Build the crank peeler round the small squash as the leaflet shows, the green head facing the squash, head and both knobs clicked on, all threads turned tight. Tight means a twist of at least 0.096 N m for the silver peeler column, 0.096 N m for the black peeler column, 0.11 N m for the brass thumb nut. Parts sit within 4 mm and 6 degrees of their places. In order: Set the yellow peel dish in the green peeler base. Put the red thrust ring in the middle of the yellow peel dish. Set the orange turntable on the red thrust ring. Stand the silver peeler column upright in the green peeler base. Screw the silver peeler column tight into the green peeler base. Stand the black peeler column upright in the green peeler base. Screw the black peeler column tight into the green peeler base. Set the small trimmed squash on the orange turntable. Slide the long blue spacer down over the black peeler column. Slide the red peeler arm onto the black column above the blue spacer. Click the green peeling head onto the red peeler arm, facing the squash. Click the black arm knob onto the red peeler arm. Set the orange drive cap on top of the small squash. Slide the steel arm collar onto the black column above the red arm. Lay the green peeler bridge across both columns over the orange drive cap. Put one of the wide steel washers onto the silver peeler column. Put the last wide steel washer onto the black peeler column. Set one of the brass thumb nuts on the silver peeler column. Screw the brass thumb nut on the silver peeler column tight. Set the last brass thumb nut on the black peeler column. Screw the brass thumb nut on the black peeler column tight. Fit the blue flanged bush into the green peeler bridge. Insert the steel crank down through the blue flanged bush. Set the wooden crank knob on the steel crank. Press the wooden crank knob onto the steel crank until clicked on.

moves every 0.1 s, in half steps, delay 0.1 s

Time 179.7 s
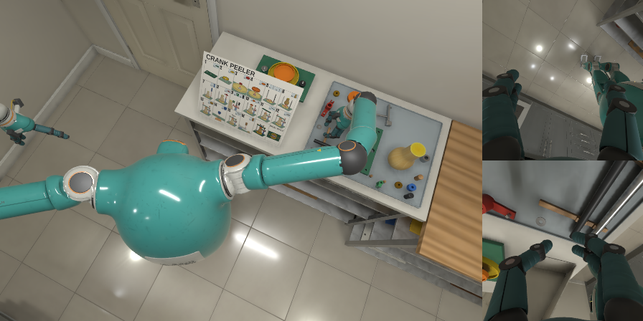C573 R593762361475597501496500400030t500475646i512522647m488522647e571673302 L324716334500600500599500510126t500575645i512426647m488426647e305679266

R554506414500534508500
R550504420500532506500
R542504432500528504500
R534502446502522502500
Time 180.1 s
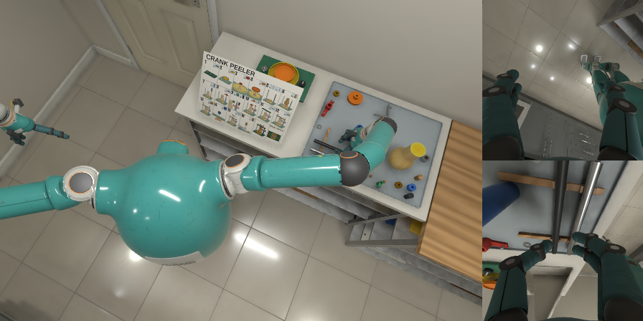C573 R603763345472596508474500404030t500475646i512523647m488523647e570672297 L324716334500600500599500510126t500575645i512426647m488426647e305679266

R524502464500514502500
R514502480500508502500
R508502488500506500500e502506488
R504502490e502508486
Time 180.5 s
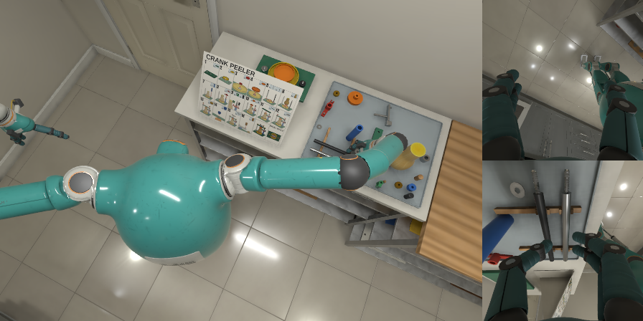C573 R608763337471595512462500408030t500475646i512523647m488523647e570672295 L324716334500600500599500510126t500575645i512426647m488426647e305679266

R502500494
hold
hold
hold
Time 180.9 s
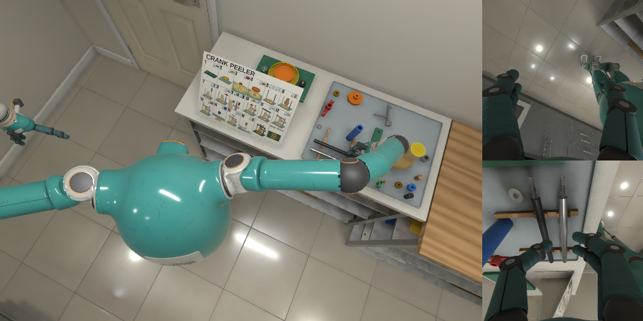C573 R609763335472595512461500408030t500475646i512523647m488523647e570673293 L324716334500600500599500510126t500575645i512426647m488426647e305679266

hold
R492518502500502502500
R486534504
R484542504500502500500
R484540504500502500500
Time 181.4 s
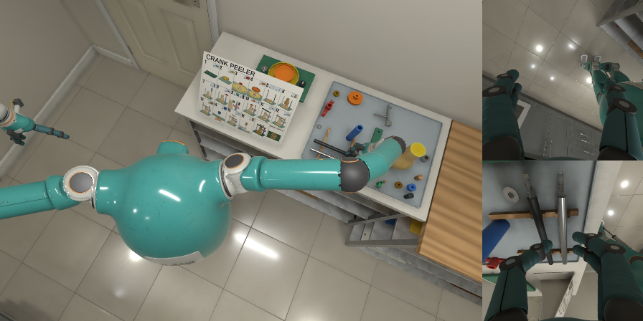C573 R608767336471595513460500408030t500475646i512523647m488523647e570673294 L324716334500600500599500510126t500575645i512426647m488426647e305679266

R486538504
R488536504
R492528504
R494520502
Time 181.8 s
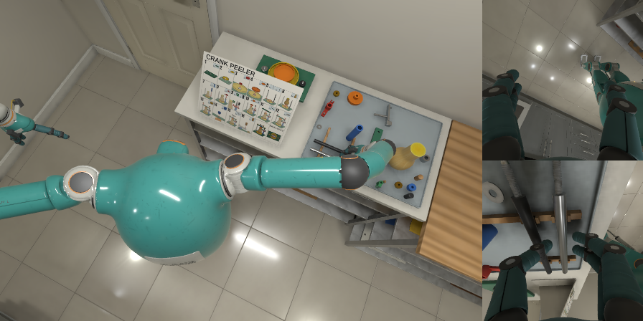C573 R605775337471595513459500409030t500475646i512523647m488523647e571675297 L324716334500600500599500510126t500575645i512426647m488426647e305679266

R496510502
hold
hold
Rt500505500i500496500m500496500
Ri500495500m500495500
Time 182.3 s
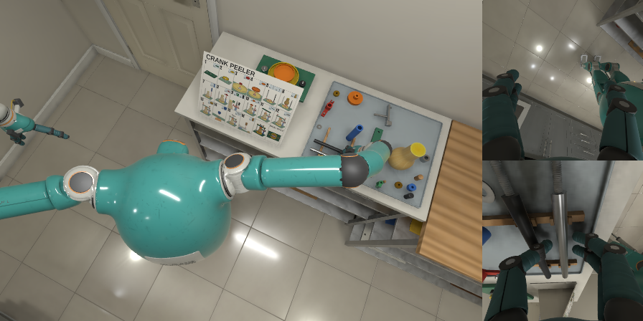C573 R604778337471595513459500409030t500475646i512523647m488523647e571676298 L324716334500600500599500510126t500575645i512426647m488426647e305679266

Rt500505500i500495500m500495500
Rt500505500i500495500m500495500
Rt500505500i500495500m500495500
Rt500505500i500495500m500495500
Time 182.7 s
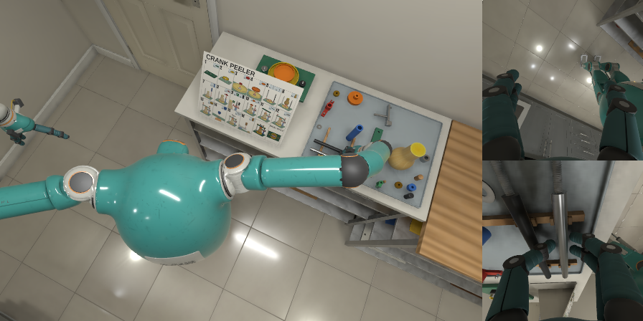C573 R604778337471595513459500409019t500481646i512518647m488518647e571676298 L324716334500600500599500510126t500575645i512426647m488426647e305679266

Rt500505500i500495500m500495500
Rt500501500i500494500m500499500
Rt500506497i500496498m500495498
Rt500516492i500489494m500488494
Rt500526486i500482491m500481491
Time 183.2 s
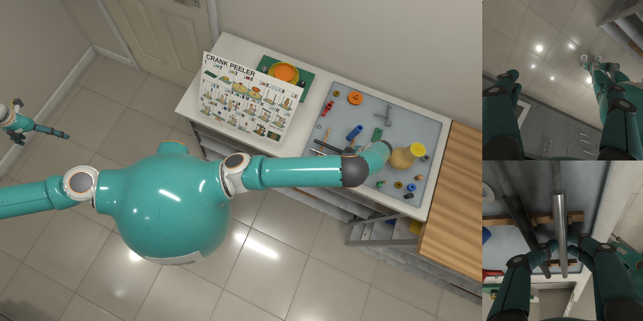C573 R604778337471595513459500409012t500484646i512513647m488514647e571676298 L324716334500600500599500510126t500575645i512426647m488426647e305679266

Rt500527485i500480490m500480490
R500496500t500526486i500481491m500480491
R500476500
R500452500
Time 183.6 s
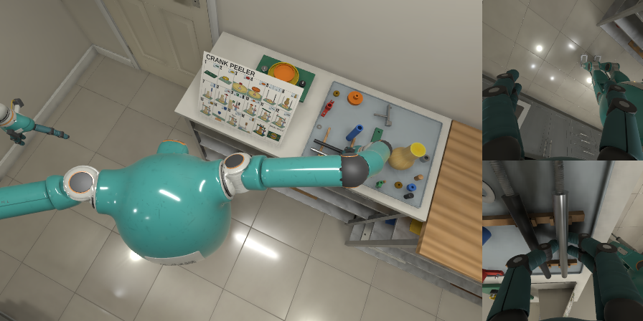C573 R604778337471595513459500409009t500487645i512512646m488513646e571676298 L324716334500600500599500510126t500575645i512426647m488426647e305679266

R500426500
R498404500
R498392500
R498394500
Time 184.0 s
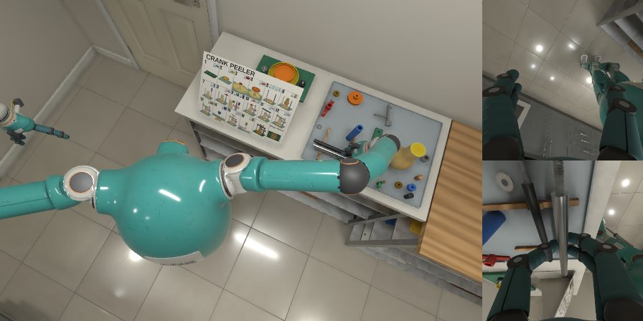C573 R604760337472595513459500409009t500487645i512512646m488513646e567668289 L324716334500600500599500510126t500575645i512426647m488426647e305679266

R498404500
R498420502e488486480
R500436500
R500452500
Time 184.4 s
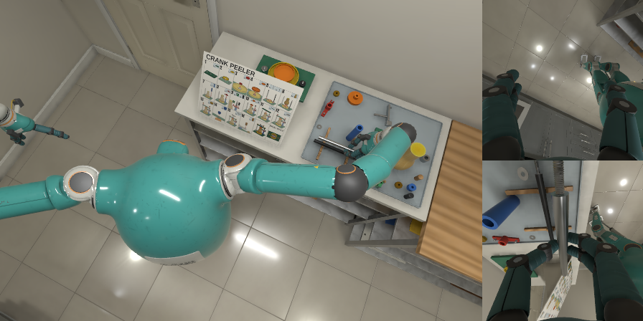C573 R603742337472595513459500409009t500487645i512512646m488513646e564664285 L324716334500600500599500510126t500575645i512426647m488426647e305679266

R500470500
R500484502
R500492500
R500498500
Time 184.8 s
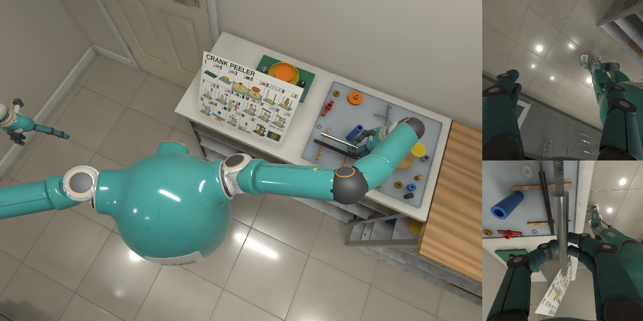C573 R603734337471595513459500409009t500487645i512512646m488513646e563663284 L324716334500600500599500510126t500575645i512426647m488426647e305679266

hold
hold
hold
B498497503
B495493509
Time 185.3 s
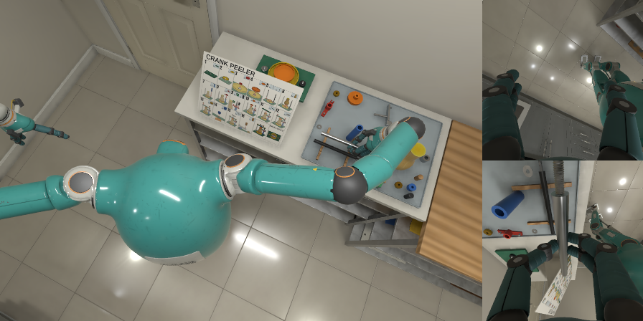C573 R603734338471595513459500409009t500487645i512512646m488513646e563663285 L324716334500600500599500511126t500575645i512426647m488426647e305679265

B492488516
B489483522
B486478528
B483474532
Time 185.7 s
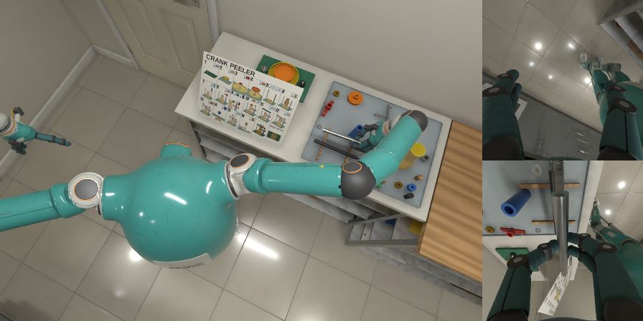C573 R607734343471595511464500407009t500487645i512512646m488513646e568663287 L328716325500600500599500516126t500575645i512426647m488426647e311679258

B481471537
B479468541
B477466545
B476464547
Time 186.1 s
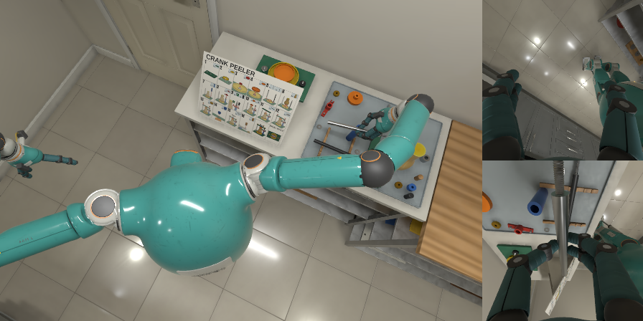C573 R613734356470595508475500403009t500487645i512512646m488513646e581663295 L339716305500600500596500527126t500575645i512426647m488426647e328679237

B476463547
B476462548
B476462549
B477463547
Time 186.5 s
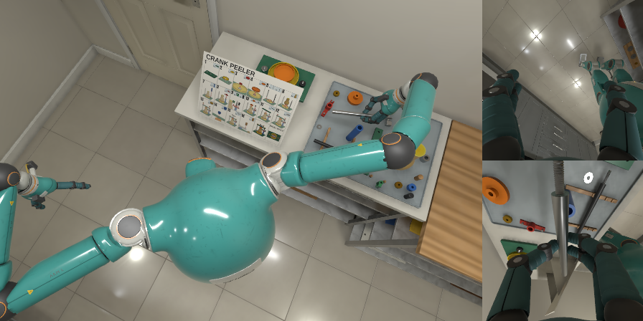C573 R619734372469595503489500401009t500487645i512512646m488513646e596663307 L355716282500600500591500541126t500575645i512426647m488426647e354679214

B478465545
B479467542
B481470538
B483474533
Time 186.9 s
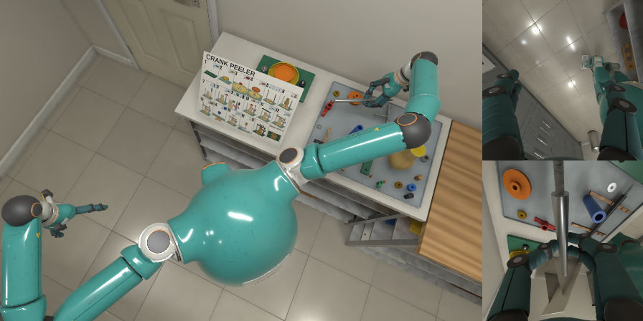C573 R623734388469595499503500400009t500487645i512512646m488513646e608663321 L374716264500600500585500553126t500575645i512426647m488426647e382679195

B485478529
B488482524
B491487517
B494492511
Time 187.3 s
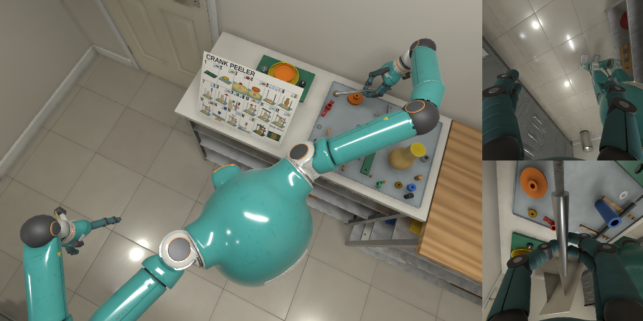C573 R624734398469595496511500401009t500487645i512512646m488513646e615663331 L386716253500600500580500560126t500575645i512426647m488426647e402679185

hold
hold
hold
hold
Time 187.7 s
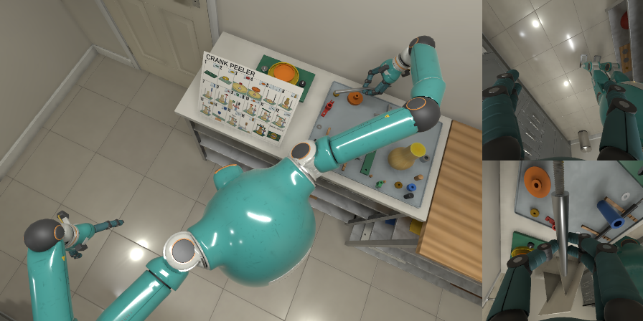C573 R624734400469595496512500401009t500487645i512512646m488513646e617663334 L387716252500600500579500561126t500575645i512426647m488426647e406679183

hold
R496500504500496498500
R486498506500492494500
R480496510502488492500
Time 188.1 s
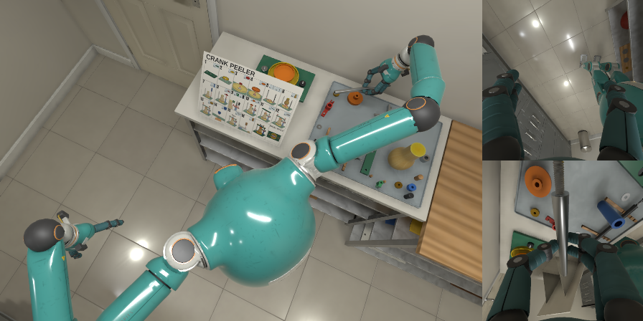C573 R623734400470595495514500401009t500487645i512512646m488513646e617663334 L387716252500600500579500561126t500575645i512426647m488426647e406679183

R474494512502484490500
R466494518504478486500
R458496522506472484500
R452494524506470482500
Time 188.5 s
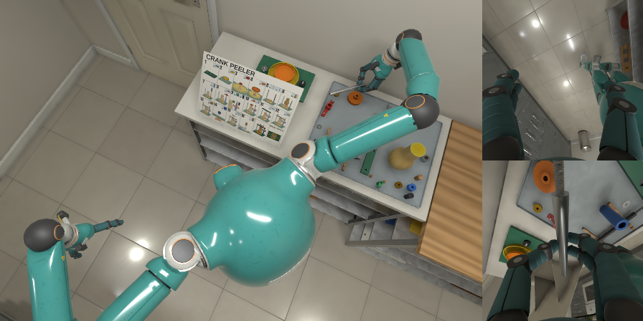C573 R617733404480598494528500404009t500487645i512512646m488513646e615661335 L387716252500600500579500561126t500575645i512426647m488426647e406679183

R452494524506470480500
R452492524508468482500
R454492522510470484500
R454494522512470484500t500524487m500479490
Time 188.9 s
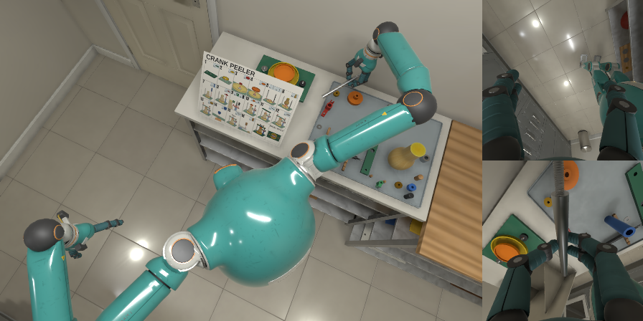C573 R607732409495600497550500413009t500487645i512512646m488513646e613660337 L387716252500600500579500561126t500575645i512426647m488426647e406679183

R452494524512468484500
R452494524514468484500
R454494522514470486500
R454494522514470486500
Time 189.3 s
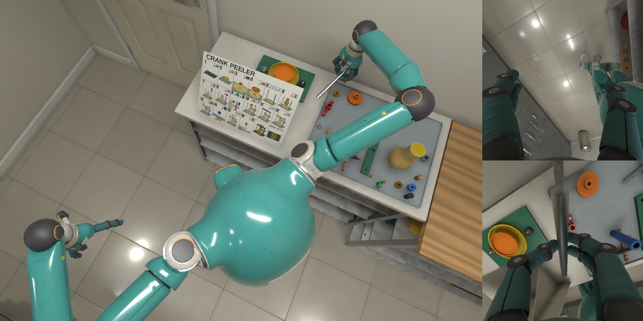C573 R597731415507600507569500428009t500487645i512512646m488513646e612659339 L387716252500600500579500561126t500575645i512426647m488426647e406679183

R454494522516470488500
R454494522516470488500
R454494522518468488500
R454494522518468490500
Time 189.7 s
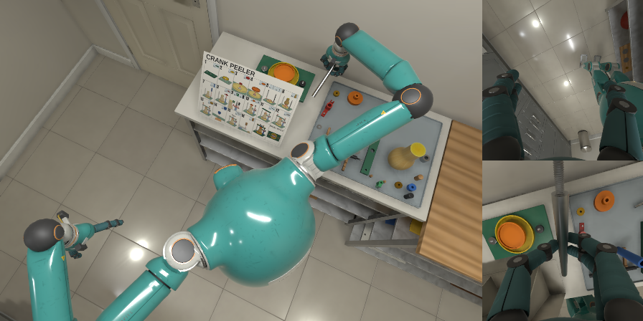C573 R586730421514596523586500448009t500487645i512512646m488513646e611659342 L387716252500600500579500561126t500575645i512426647m488426647e406679183

R454494522518470492500e504510508
R456494522518470492500
R456494522520470494500
R456494522520470496500
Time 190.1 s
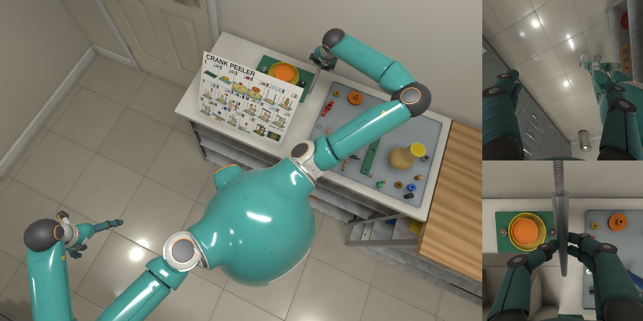C573 R577728425513592537594500467009t500487645i512512646m488513646e611661343 L387716252500600500579500561126t500575645i512426647m488426647e406679183

R456494522520468496500
R458496522520468496500
R458496522520468498500
R458494522520470500500
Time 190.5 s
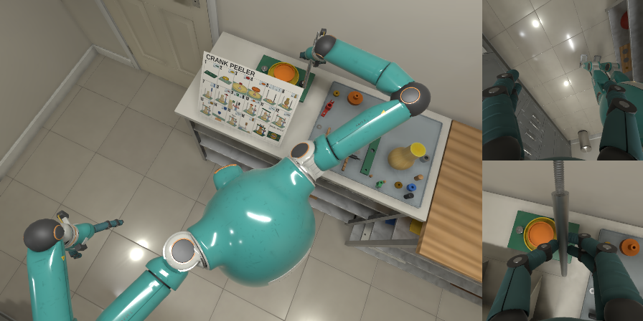C573 R567727431505585553600500490009t500487645i512512646m488513646e611661344 L387716252500600500579500561126t500575645i512426647m488426647e406679183

R456494524520470500500
R458496524522470500500
R460498522522470502500
R460498520520468504500
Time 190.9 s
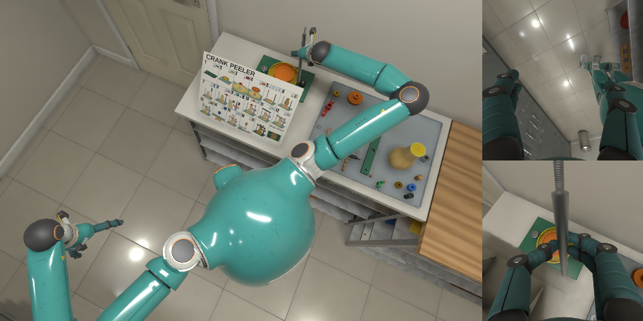C573 R557726436492575565599500513009t500487645i512512646m488513646e612663345 L387716252500600500579500561126t500575645i512426647m488426647e406679183

R462500520520468506500
R464500522520470508500
R464502522520470508500
R466502522520468508500
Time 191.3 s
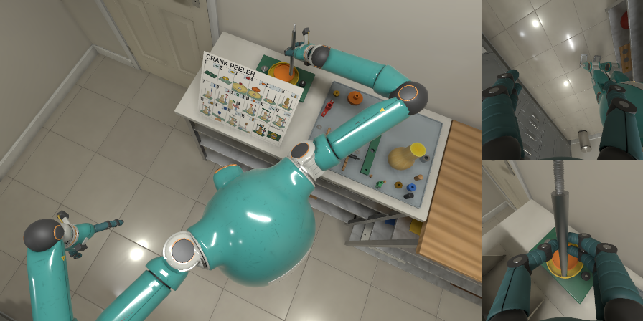C573 R548726441472564571593500536009t500487645i512512646m488513646e612664346 L387716252500600500579500561126t500575645i512426647m488426647e406679183

R468504520518470508500
R470506520518470510500
R466508520518470512500
R456512528516470512500
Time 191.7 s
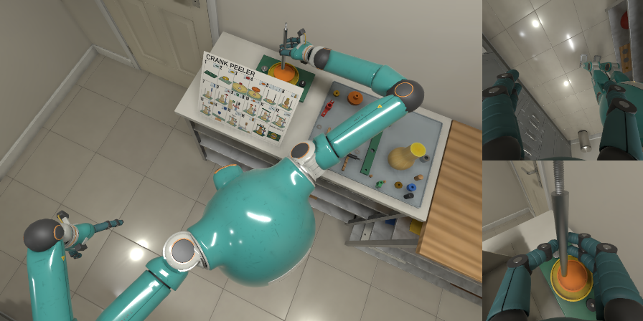C573 R540727446449550570581500559009t500487645i512512646m488513646e613669351 L387716252500600500579500561126t500575645i512426647m488426647e406679183

R446520534514470514500
R442532536514472514500
R444534534514474512500
R454532528510480510500
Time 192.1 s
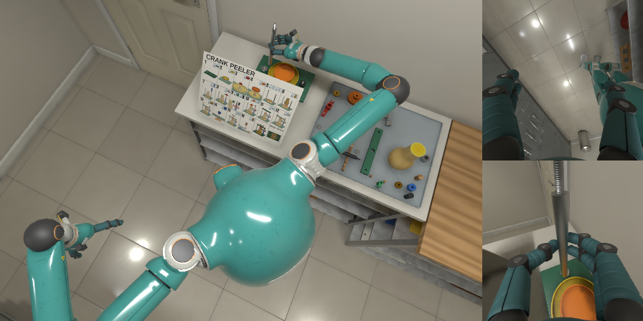C573 R528733452432539562567500574009t500487645i512512646m488513646e611677361 L387716252500600500579500561126t500575645i512426647m488426647e406679183

R470530520506486508500
R482522512504490506500
R490512508504494504500
R494504504
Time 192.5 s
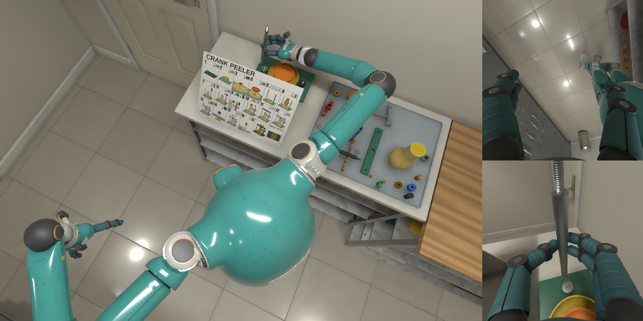C573 R522738456423532556559500581009t500487645i512512646m488513646e606684369 L387716252500600500579500561126t500575645i512426647m488426647e406679183

R498502502
R500500500
hold
hold
hold
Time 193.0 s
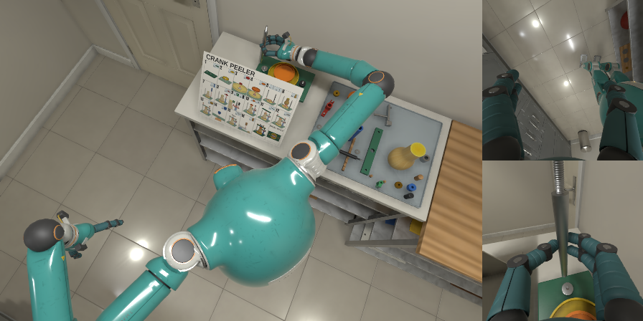C573 R521739456423531556559500581009t500487645i512512646m488513646e605685370 L387716252500600500579500561126t500575645i512426647m488426647e406679183

hold
R516502492498500496500
R532506486498500492500
R526512488
R512518494
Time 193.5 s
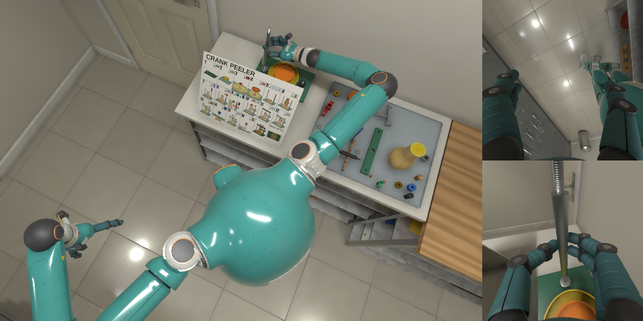C573 R526740455424535556559498581009t500487645i512512646m488513646e607684368 L387716252500600500579500561126t500575645i512426647m488426647e406679183

R502514500500498498500
R500506500
hold
hold
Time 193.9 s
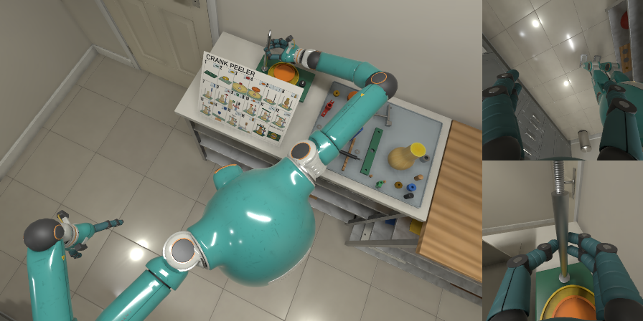C573 R526742454424535555558498581009t500487645i512512646m488513646e607684368 L387716252500600500579500561126t500575645i512426647m488426647e406679183

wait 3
R500502502
R502504502
R502506500498500500500
R500506500
